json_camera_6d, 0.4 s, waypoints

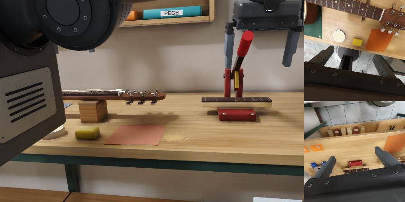R 223 -84 538, 5 88 48, -100 2 7, 110. L -240 -158 775, 6 96 26, 98 0 -20, 110. Camera 310, -6 -96 -26
{"right": {"position": [0.223, -0.084, 0.538], "rotation": [-0.046, 0.478, -0.877, -0.998, 0.024, 0.065], "gripper": 0.110}, "left": {"position": [-0.240, -0.158, 0.775], "rotation": [0.192, -0.268, 0.944, 0.980, -0.002, -0.200], "gripper": 0.110}}

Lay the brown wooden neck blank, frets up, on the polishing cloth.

{"right": {"position": [0.181, 0.036, 0.599], "rotation": [0.228, 0.589, -0.775, -0.970, 0.065, -0.235], "gripper": 0.110}, "left": {"position": [-0.262, -0.158, 0.780], "rotation": [0.192, -0.267, 0.944, 0.980, -0.002, -0.199], "gripper": 0.110}}
